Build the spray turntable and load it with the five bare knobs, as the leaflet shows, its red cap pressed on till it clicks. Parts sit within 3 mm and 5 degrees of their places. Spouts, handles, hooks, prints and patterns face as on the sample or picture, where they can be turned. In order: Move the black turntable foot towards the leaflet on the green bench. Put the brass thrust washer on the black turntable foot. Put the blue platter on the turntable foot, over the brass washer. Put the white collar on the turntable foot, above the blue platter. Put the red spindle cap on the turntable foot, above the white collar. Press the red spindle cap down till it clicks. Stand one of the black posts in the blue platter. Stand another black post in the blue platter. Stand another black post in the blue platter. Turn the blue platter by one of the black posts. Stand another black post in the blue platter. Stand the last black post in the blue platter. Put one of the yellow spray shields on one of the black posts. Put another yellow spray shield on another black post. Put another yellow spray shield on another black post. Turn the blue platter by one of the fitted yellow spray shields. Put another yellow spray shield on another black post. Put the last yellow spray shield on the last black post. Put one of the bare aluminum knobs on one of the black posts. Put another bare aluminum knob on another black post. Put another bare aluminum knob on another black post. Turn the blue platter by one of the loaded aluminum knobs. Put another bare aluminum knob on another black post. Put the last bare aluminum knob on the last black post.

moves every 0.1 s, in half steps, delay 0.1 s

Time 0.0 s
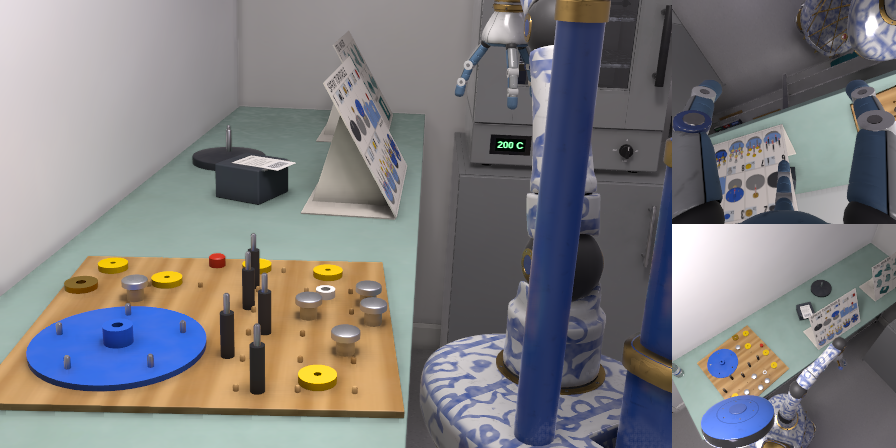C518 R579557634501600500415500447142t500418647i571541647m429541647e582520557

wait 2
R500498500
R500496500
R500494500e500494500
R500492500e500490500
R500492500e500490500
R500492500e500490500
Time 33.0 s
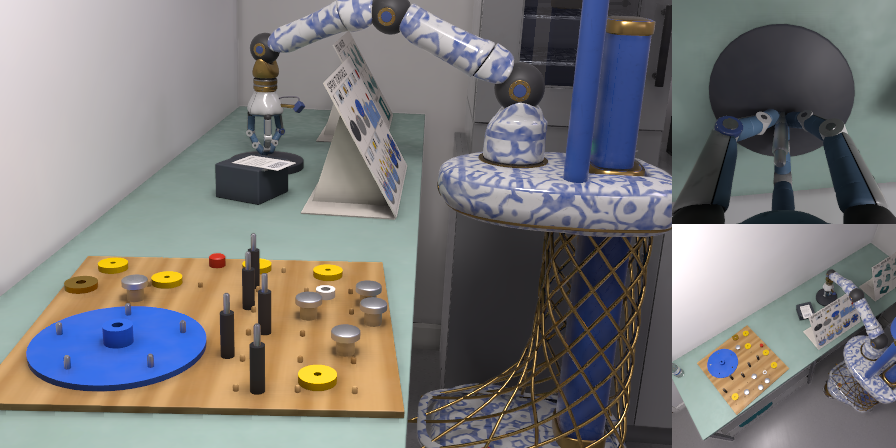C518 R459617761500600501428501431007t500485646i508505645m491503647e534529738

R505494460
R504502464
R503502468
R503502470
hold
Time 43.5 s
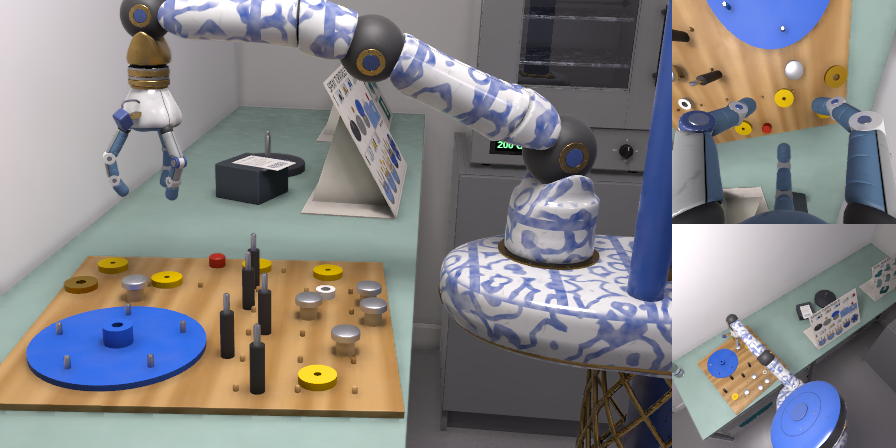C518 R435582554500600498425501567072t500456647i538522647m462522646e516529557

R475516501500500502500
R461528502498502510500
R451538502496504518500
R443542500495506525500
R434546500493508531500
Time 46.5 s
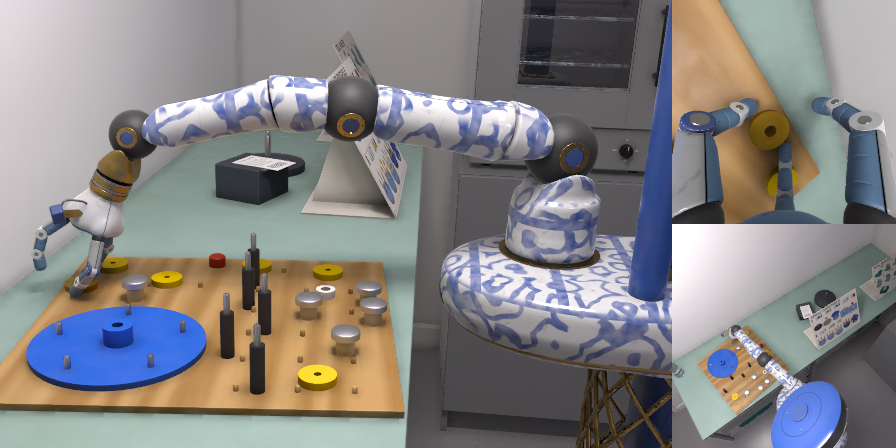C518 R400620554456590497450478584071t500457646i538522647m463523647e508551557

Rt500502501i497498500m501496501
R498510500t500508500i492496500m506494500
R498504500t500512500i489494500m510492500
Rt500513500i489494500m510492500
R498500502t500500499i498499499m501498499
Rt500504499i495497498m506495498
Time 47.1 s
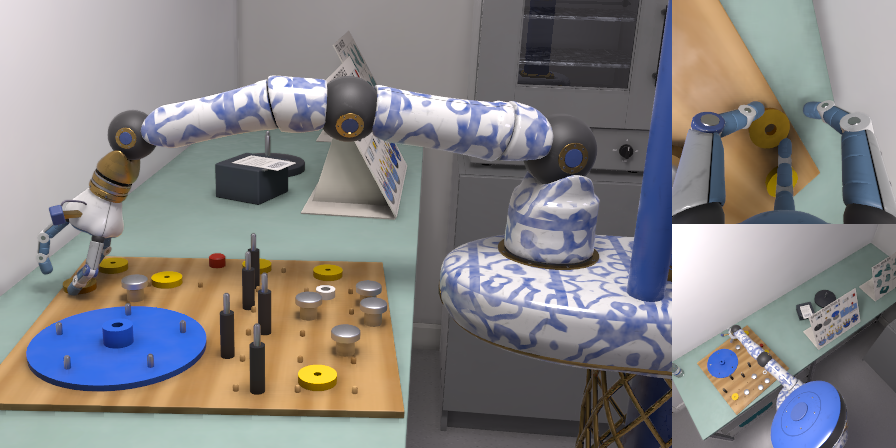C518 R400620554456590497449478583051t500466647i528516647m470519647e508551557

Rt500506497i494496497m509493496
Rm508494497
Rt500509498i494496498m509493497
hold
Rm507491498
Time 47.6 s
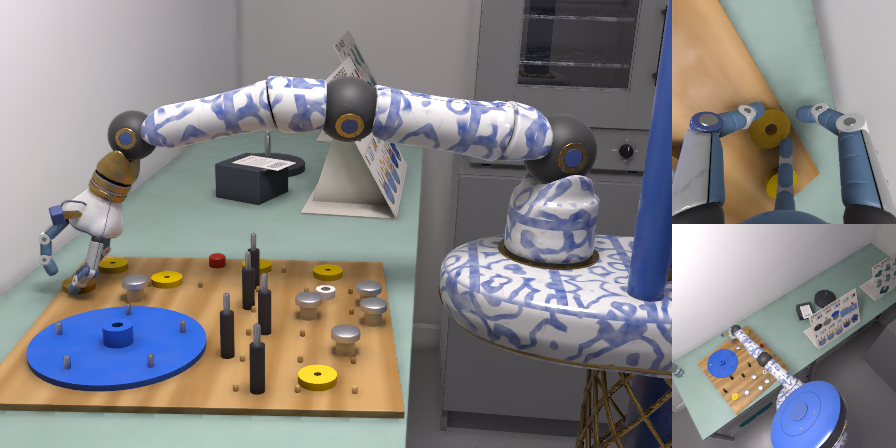C518 R400620554456590497449478583044t500467646i521512644m472519646e508551557

Rt500507498i499500500
hold
hold
R500494500
R500488500
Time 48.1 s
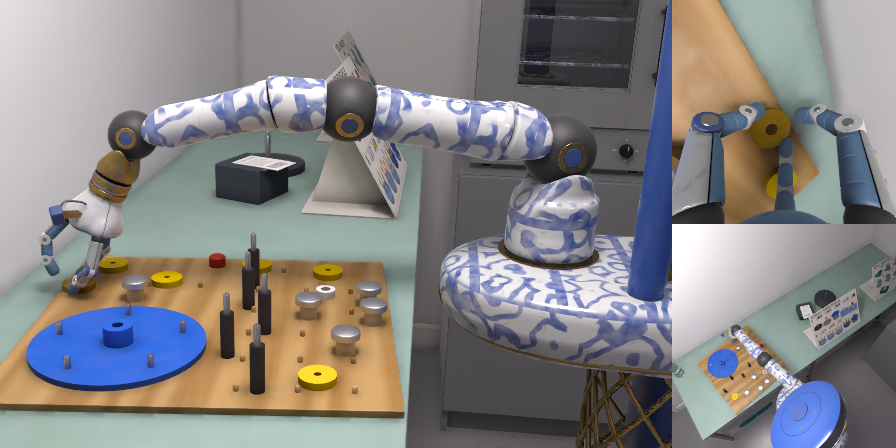C518 R400620554456590497449478583043t500467646i520512644m472519647e508551557

R502484500
R502478500
R502462500m507490497
R504448499
R526456493
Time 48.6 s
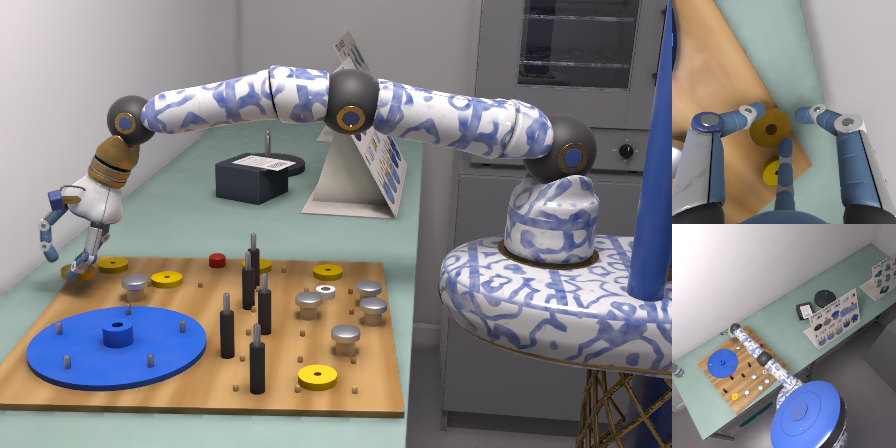C518 R400613554456590497449478583043t500467646i520512644m472519647e508549557

R548476488
R563488483
R567496484
R568498486
R568500486
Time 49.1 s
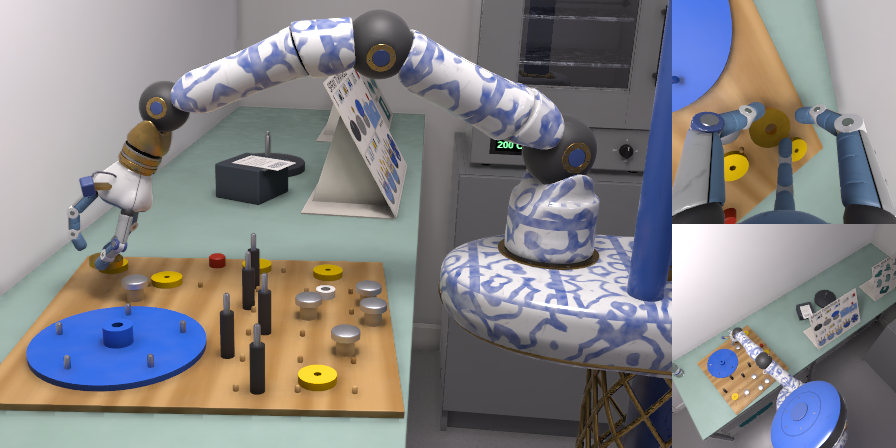C518 R416608550455589497449478583044t500467646i520512644m472519647e520523550

R569500484
R567500484e542456478
R567500484e541460480
R567500484m507489497e539460488
R567498486
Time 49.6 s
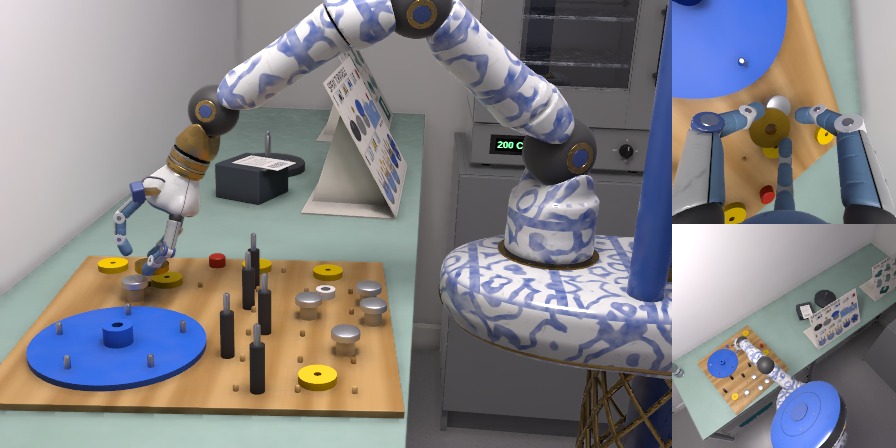C518 R433608546455589496449478583044t500467646i520512644m472518647e530512546

R565502485
R556514486
R543526489
R524538495
R508540500500500498500
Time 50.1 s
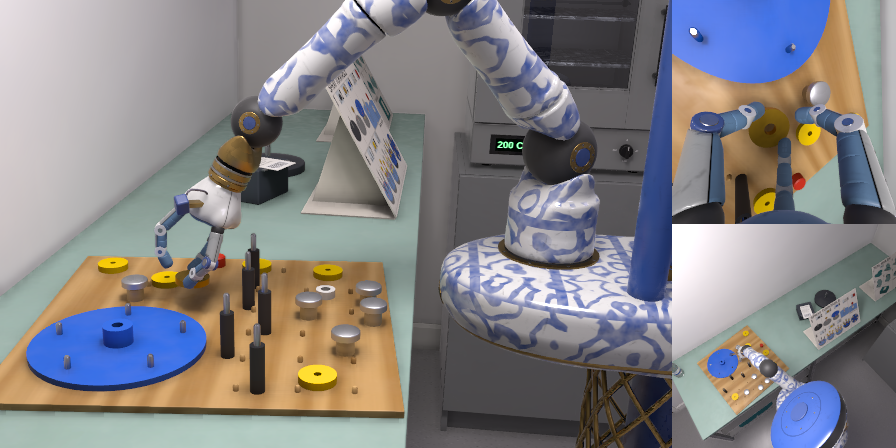C518 R448613543455589497449478583044t500466646i520512644m471517647e538505545

R502528500
hold
hold
R500498500
hold
hold
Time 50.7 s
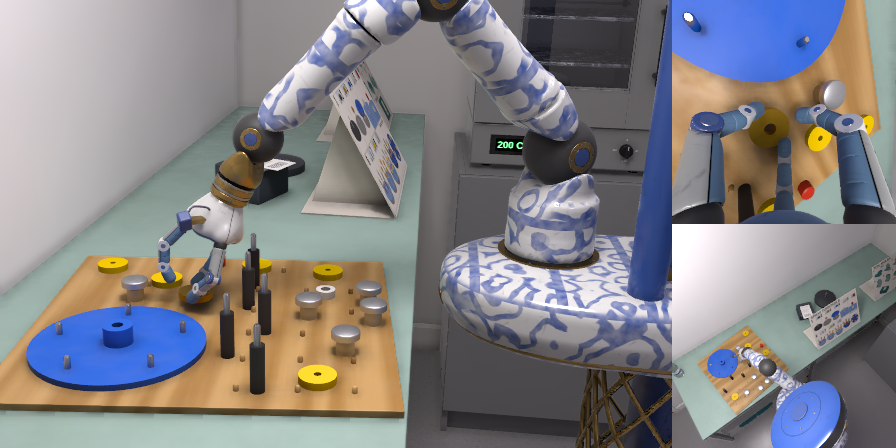C518 R448617543456590497449478583044t500466646i520512644m471517647e536506545

R500504500
R500512500
R500514500
R500512500
R500506500
hold
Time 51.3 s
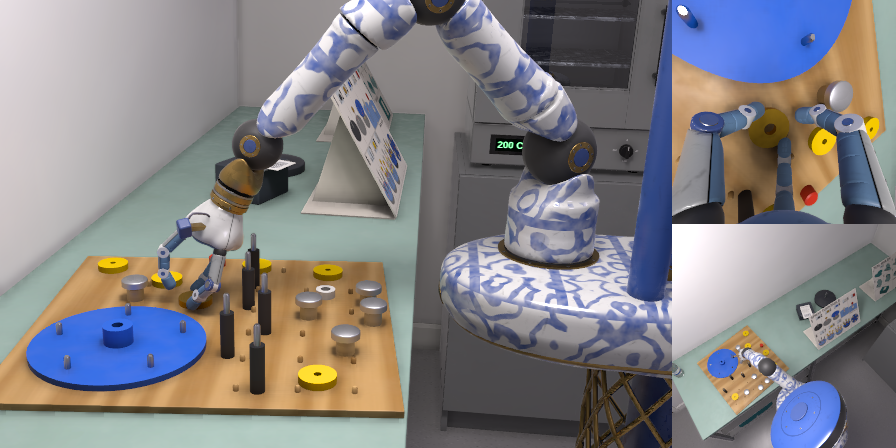C518 R448620543456590497449478583044t500466646i520512644m471518647e535508545

R500502500
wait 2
R500504500t500504499m504495499
Rt500499500m500499500
Ri501501500m499500500
Rt500498500i502501500m498500500
Rt500497500i503502500m497500500
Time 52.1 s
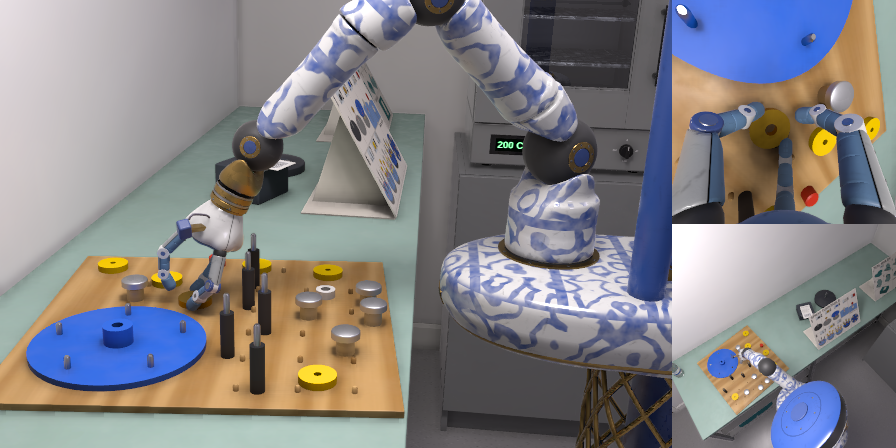C518 R448620543456590497449478583045t500466646i520512644m471520647e534508545

Rt500496500i503502500m497500500
Rt500489501i512507502m491503500
Rt500486501i514508502m488504500
Rt500485501i513507502m487504500
Rt500486501i508504501m488503500
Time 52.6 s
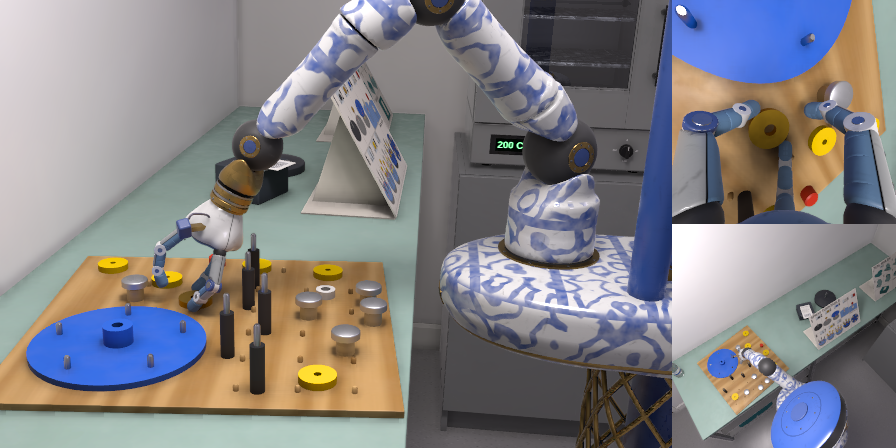C518 R448620543456590497449478583066t500458646i533520646m464523646e534508545

Rt500488501m490502501
Rm491501501
R502500500
R502488500t500499500i498499500m500498500
R500474500503498497500t500513499i488493498m513492498
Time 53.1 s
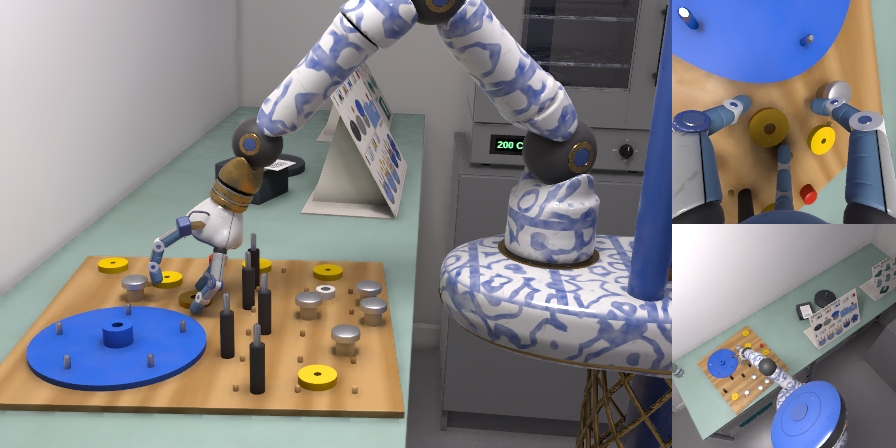C518 R448619543456590496449478583079t500448647i537521646m458524647e535507545

R498460500502494492500t500527495i475485492m530484492
R498456498503488486500t500535489i464479482m540478482
R500458500505484478500t500494501i511507502m492505502
R502462500506482473500
R506464499506480473500i528516510
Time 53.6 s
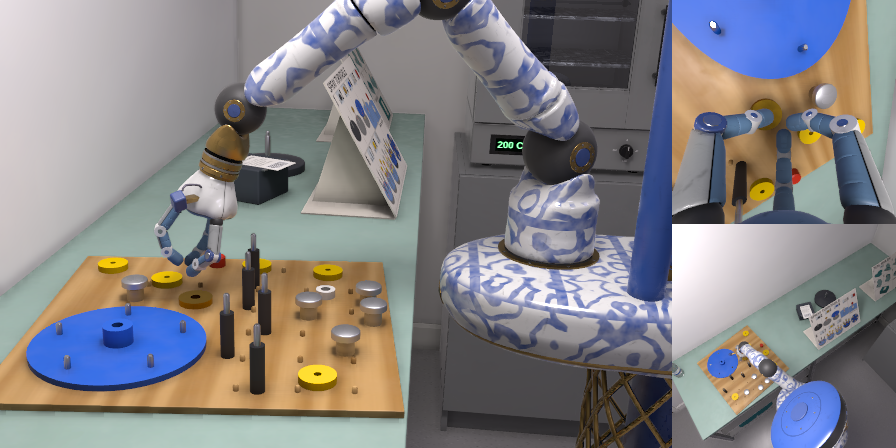C518 R448608542472596496437484576046t500464645i525515644m475515644e536506545

R508470500508480473500
R508482500508480473500
R504500499505482475500
R500522500505484477500
R500538502504488482500
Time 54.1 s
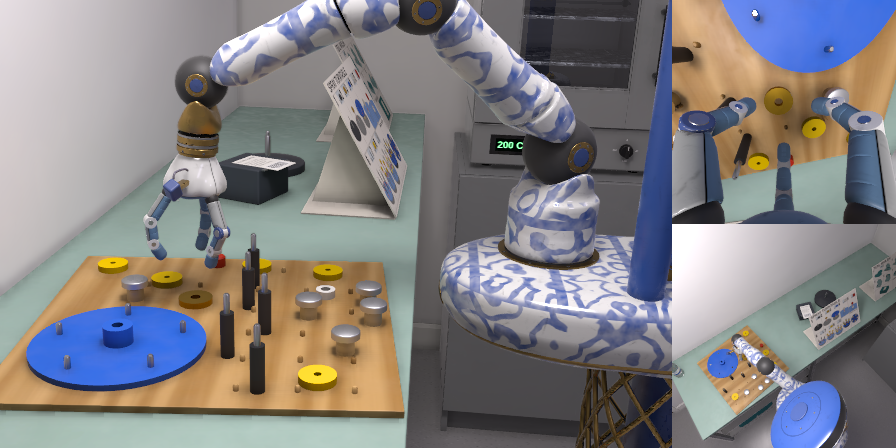C518 R451604542494600499423496564071t500456647i538522647m462522647e531511545

R500546500
R500536500500498498500
R500516500
hold
hold
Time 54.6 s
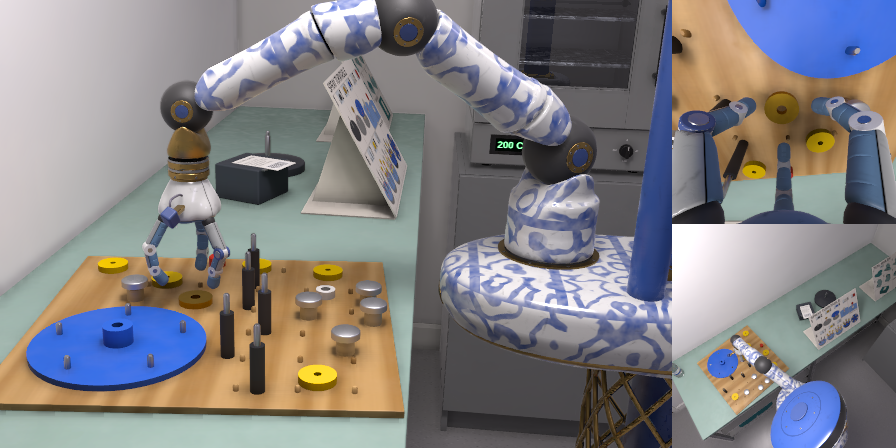C518 R451613543500600500420500560071t500456647i538522647m462522647e525518545

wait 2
R502520498t500505500i495498500m504498500
R502538498498502500500
R500540500t500505500i495497500m504498500
R500534500t500504499i495497499m505497499
R500526500t500513497i484490495m516491495
